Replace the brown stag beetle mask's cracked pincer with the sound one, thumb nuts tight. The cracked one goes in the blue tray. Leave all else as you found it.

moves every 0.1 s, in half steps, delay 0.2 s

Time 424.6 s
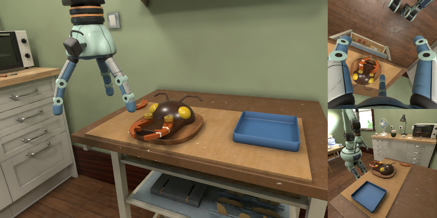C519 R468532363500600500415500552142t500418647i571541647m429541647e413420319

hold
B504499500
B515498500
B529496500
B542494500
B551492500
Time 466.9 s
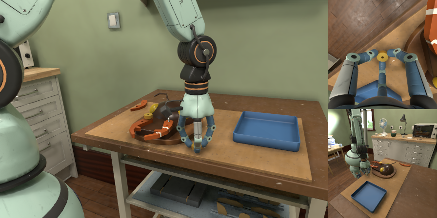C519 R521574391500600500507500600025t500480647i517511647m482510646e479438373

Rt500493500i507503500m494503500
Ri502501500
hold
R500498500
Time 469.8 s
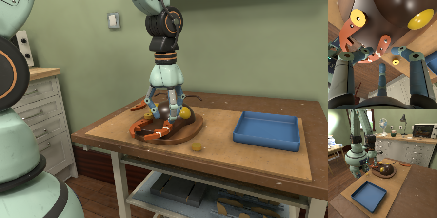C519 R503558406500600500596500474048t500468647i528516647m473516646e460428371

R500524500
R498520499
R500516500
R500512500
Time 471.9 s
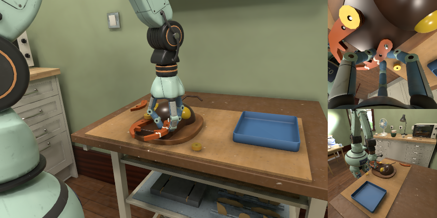C519 R503565406500600500597500474025t500476646i514512644m485511644e465431375

R500500500
R500488500i500492499m500493499
R502472501
R506452501
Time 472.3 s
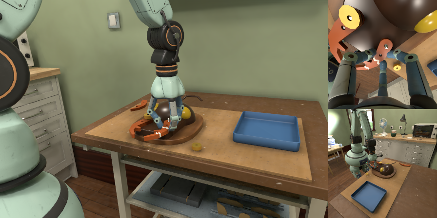C519 R503565406500600500597500474025t500476646i515512644m485511644e465431375

R517444503
R548458505i501492499m499493499
R583480508
R604494511
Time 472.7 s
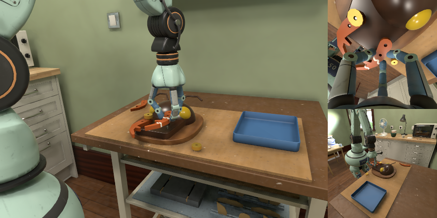C519 R505556406500600500597500475025t500475647i515511645m485511644e460428371

R613500512
R615500513
R618500512
R618502512
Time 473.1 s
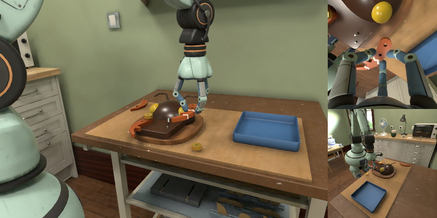C519 R523553408500600500597500474025t500475647i515510645m485510644e471434373

R618502512
R618502512
R615502513
R606502512
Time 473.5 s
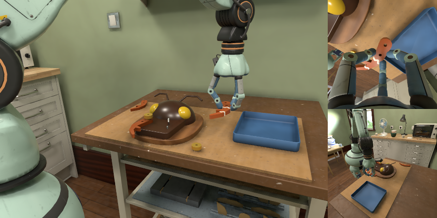C519 R552553410499600500597501474025t500475647i516510645m485510644e486446377

R597504512
R571518508
R545534505
R521536503
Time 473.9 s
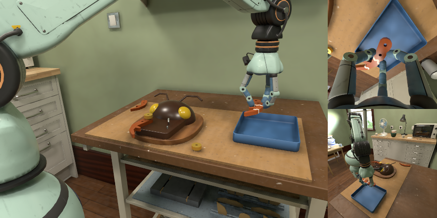C519 R572553413499600500597501474025t500475647i516510645m485510644e501463379

R506528501
R500518500
hold
Rt500512495m498493499
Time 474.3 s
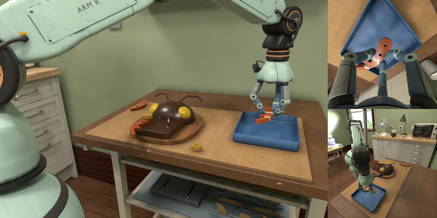C519 R581560413500600500597500474025t500475647i516510645m485510644e506473379

hold
hold
R503510506
R506520510
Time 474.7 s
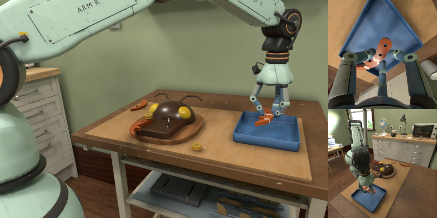C519 R581561413500600500597500474025t500475647i515510645m485510645e506472379

R507528511
R506530510
R503530506
R501530503
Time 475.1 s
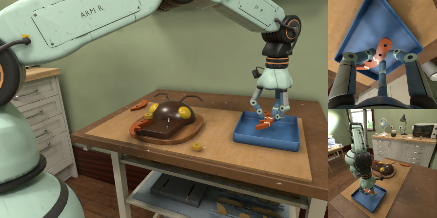C519 R582565415500600500597500474025t500475647i515510645m484510645e507476380

R501526503
R500520500
R500514500
R500510500
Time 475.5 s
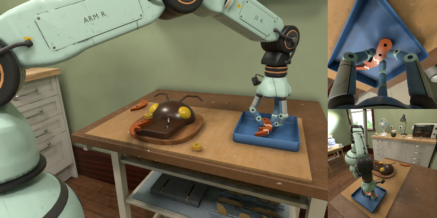C519 R583571416500600500597500474025t500475647i515510645m484510645e508481381

R500506500
hold
hold
Rt500509496i500496499m500496499
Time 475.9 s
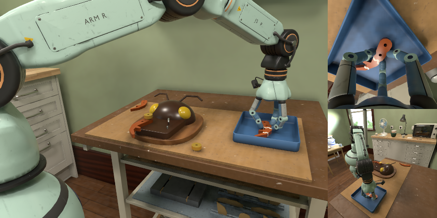C519 R583573416500600500597500474025t500475647i516510645m484510645e509482381

Rt500503499i500498500m500498500
Rt500499500i501500500m499501500
Rt500497500i503501500m497501500
Rt500495500i505502500m495502500
Rt500493500i511505501m489505501
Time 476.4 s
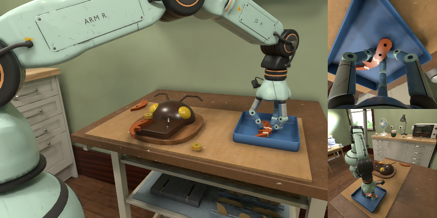C519 R583573416500600500597500474027t500473647i516511645m484511645e509482381

hold
Rt500497500i507503501m493503502
R500498500m497501501
R500482500
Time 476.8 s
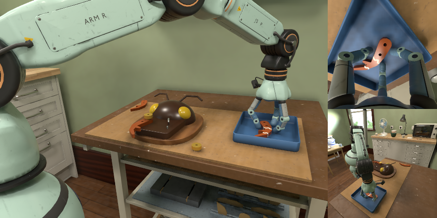C519 R583573416500600500597500474046t500467647i525516646m475515646e509482381

R500460500t500502500
R500436500
R499418502
R497402505
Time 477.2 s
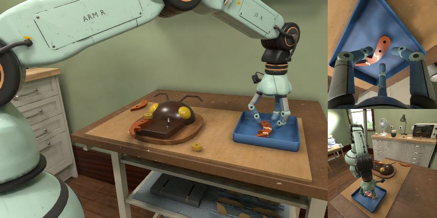C519 R583567416500600500597500474048t500467647i527516646m473516646e508480381

R487400511
R456426532499498502500
R427464555499496502500
R412486569500494500500
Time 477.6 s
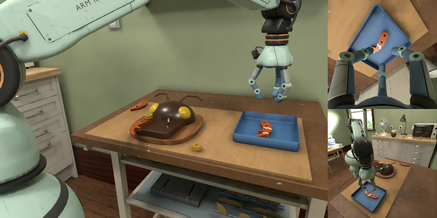C519 R580547418501600500597499474047t500468647i527516646m473516646e504470380

R406496571500494500500
R408498567499496502500
R410500568499496502500
R406500571500496500500
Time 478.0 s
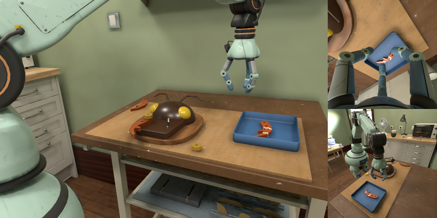C519 R561544433501600500598499478047t500468647i527516646m473516646e493459386

R406500571500496500500
R407500569502494501500
R409500570
R406500571499496502500
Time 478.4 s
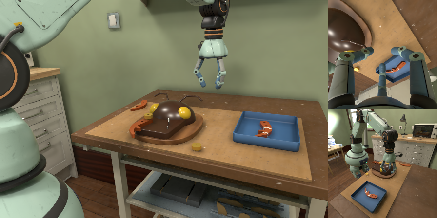C519 R541544448501600499598499481047t500468647i527516646m473516646e483453391

R406500571499494502500
R407500569
R407500569502496501500
R407500569502494501500
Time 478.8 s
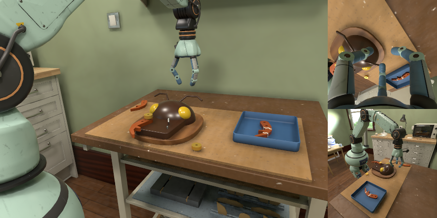C519 R523544461501600499599499485047t500468647i527516646m473516646e474452398

R409500570
R409500570500496500500
R407502569500494500500
R407502569
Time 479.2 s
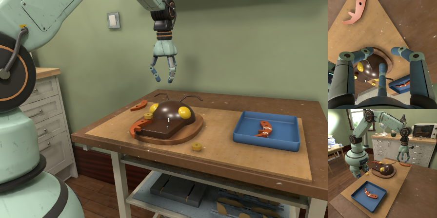C519 R501544479501600500599499488047t500468647i527516646m473516646e465454404

R411510567501496503500
R432540551
R458572533502498501500
R480582514
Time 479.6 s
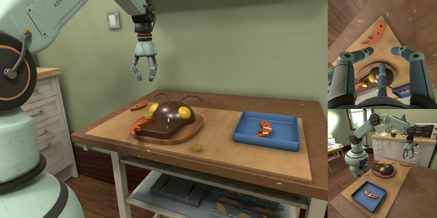C519 R481546493500600499600500492047t500468647i527516646m473516646e457460413

R495576504
R501556498
R501540498
R500520500
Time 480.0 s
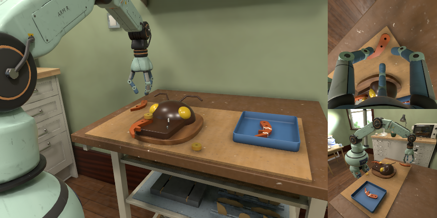C519 R477563496500600500600500492047t500468647i527516646m473516646e456468419

hold
hold
hold
hold
R503510499
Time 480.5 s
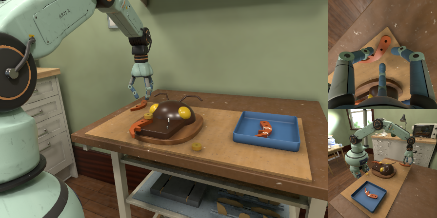C519 R477567496500600500600500492047t500468647i527516646m473516646e456471420

R504520498
R501526498
R499524497500502500500
R498522499
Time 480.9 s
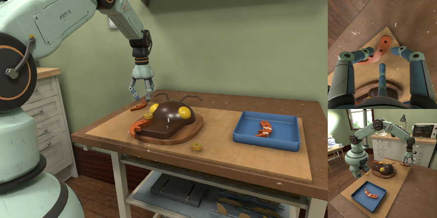C519 R478569496500600500600500492047t500468647i527516646m473516646e456472420

R500520500
R500516500
R500512500
R500506500
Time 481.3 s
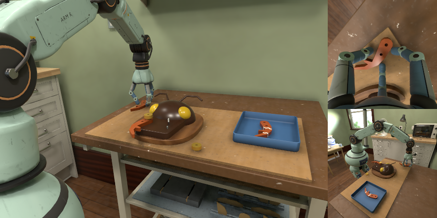C519 R478574496500600500600500491047t500468647i527516646m473516646e456474421

hold
Ri501500501m499501501
hold
Rt500505500i497498501m503498501
Ri496498500m504498500
Rt500505500i496497500
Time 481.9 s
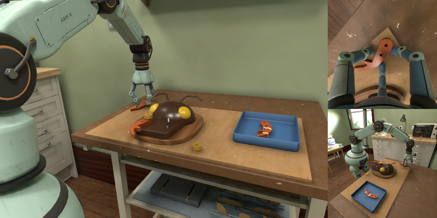C519 R478574496500600500600500491047t500468647i527516646m473516646e457474421

Rt500505500i495497500m505498500
Rt500505500i495497500m504498500
Rt500505500m504498500
Rt500500499i499499500m504498500
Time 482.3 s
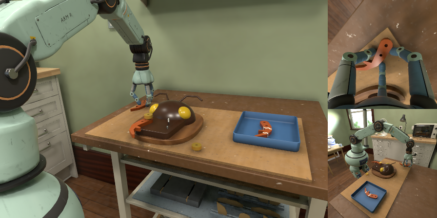C519 R478574496500600500600500491039t500474647i524514647m475514646e457474421

Rt500503499i497498499m502498499
Rt500506498i493495497m506496498
Rt500510497i489493495m509494496
Rt500510496i489493495m509494496
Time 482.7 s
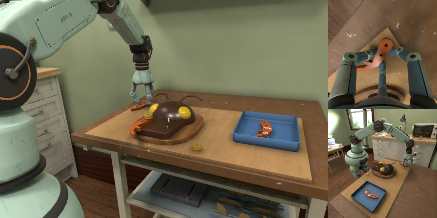C519 R478574496500600501600500491035t500476647i523513647m478513647e457474421

Ri493493497m507493497
Ri497492498m503493498
Ri499492499
hold
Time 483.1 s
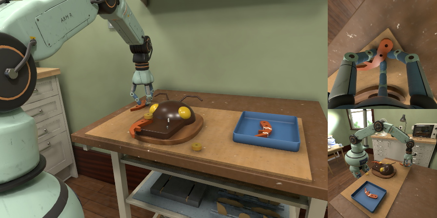C519 R478575496500600500600500491026t500477646i515513645m484512645e457474421

R501502498i499491498m501493498
R501490498
R500474500
R499452502t500511496i499492498m500492498
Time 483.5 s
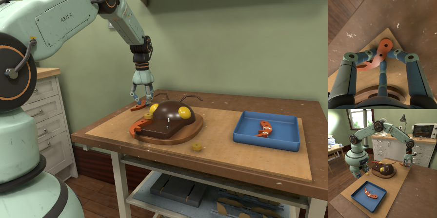C519 R478574496500600500600500491026t500476646i516512645m484512645e457474421

R500436500
R500418500i500492499m499493499
R502408497
R509408475
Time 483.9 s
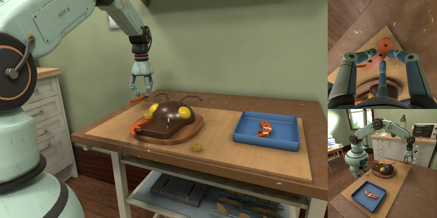C519 R478565496500600500600500491026t500476647i516511645m483511644e456469419

R518422448498502499500
R526454418498506499500
R533484399500506500500
R536498389500506500500
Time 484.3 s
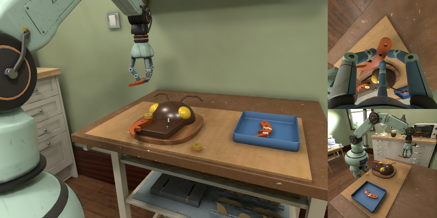C519 R480546490500600500600500491026t500476647i516511645m483511645e455457411

R537498387497506501500
R537498387497508501500
R536500389498508499500
R536500389498506499500
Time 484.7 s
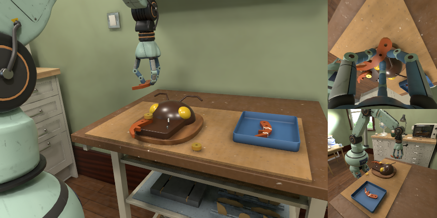C519 R488544464500600501599500485026t500476647i516511645m483511645e457442396

R538498390498506499500
R539498388498506499500
R536498389498506499500
R535500391498506499500
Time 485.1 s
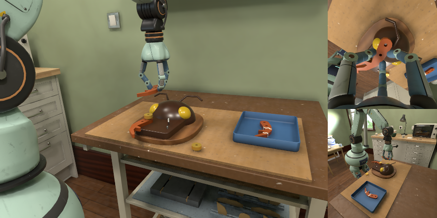C519 R495544442501600501598499481026t500476647i516511645m483511645e457432382

R537500392497506501500
R534504400497506501500
R529512413498506499500
R519530442t500513495i501492498m499493499
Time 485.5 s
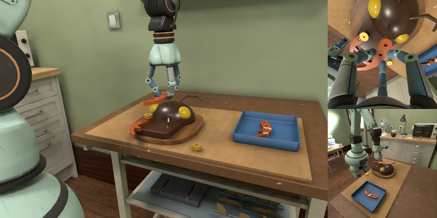C519 R504544415501600501597499476026t500476647i516511645m483511645e456426370

R510546471
R503546490
R501534498
R500516500
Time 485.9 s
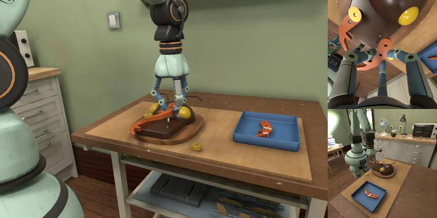C519 R507552405501600500597499474027t500476647i516511645m483511645e458426368

R500504500
hold
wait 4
R492504502501500503500
R486508504502500504500
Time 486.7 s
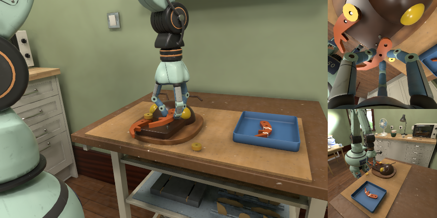C519 R507555404501600500597499474027t500476647i516511645m483511645e461428370

R484510504502500504500
R486510504
R492510502501500503500
R496510500
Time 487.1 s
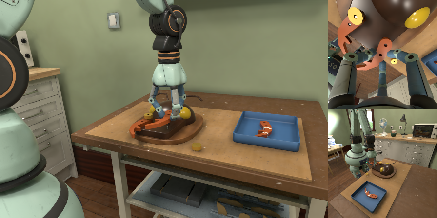C519 R505556405499600501597501474027t500476647i516511645m483511645e461428371

R500508500
R500506500
R500508500
R500510500
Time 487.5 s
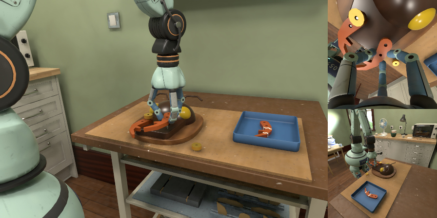C519 R504559405498600502597502474027t500476647i516511645m483511645e462429372

R500510500
R500510500
R500510500
R500512500
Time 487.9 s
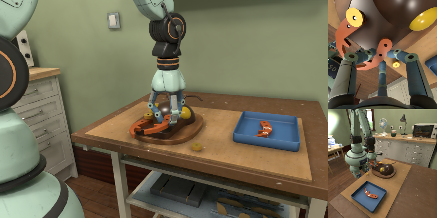C519 R503561405498600502597502474027t500476647i516511645m483511645e463429373

R500512500
R500510500
R500508500
R500508500
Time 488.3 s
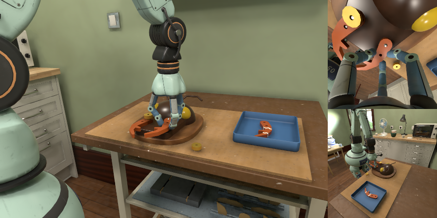C519 R503563405498600502597502474027t500476647i516511645m483511645e464431374

R500508500
hold
R500502500
hold
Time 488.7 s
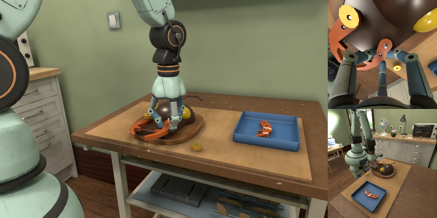C519 R503565405498600502597502474027t500476647i516511645m483511645e465431375

hold
Rt500510496i500496499m500496499
Rt500503499i500498500m500498500
Rt500499500i501500500m499500500
Rt500497500i503501500m497501500
Rt500495500i505502500m495502500
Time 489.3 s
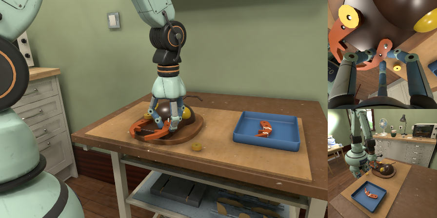C519 R503565405498600502597502474027t500475647i516512645m483511645e465432375

Rt500494500i508503501m492503501
Ri508503502
Rt500496499m495502501
R500498500i503501501
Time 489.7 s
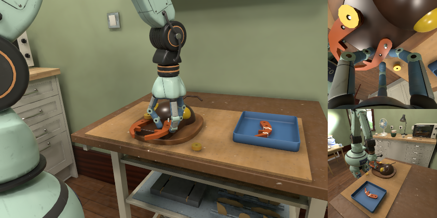C519 R504565405498600502597502474039t500470647i522514645m477514645e466432375

R500482500t500500499
R501462498500498500500t500502501
R506452494501484498500t500502501m499500501
R513452489501464498500
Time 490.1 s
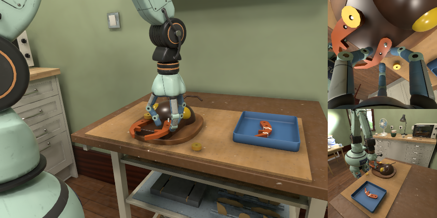C519 R504562405498600502597502474045t500468646i526515646m474515646e464431374

R523466483500438500500
R532482477498414499500
R536492472499402497500
R537498471499398497500
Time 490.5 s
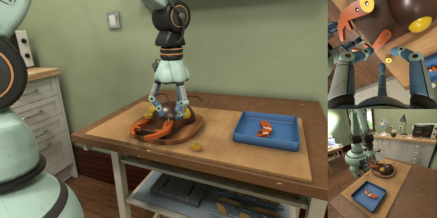C519 R507554402498600502599501510045t500469647i526515646m473515647e460427369

R538500469499396497500
R537502471499396497500
R534510473498404499500
R531520474498410499500
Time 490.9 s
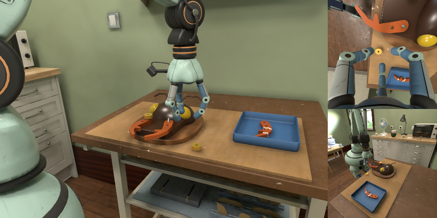C519 R515553396499600501565500576045t500469647i526515646m473515647e463428367

R522534482499438497500
R512548491501464498500
R505546496500484500500
R501534498
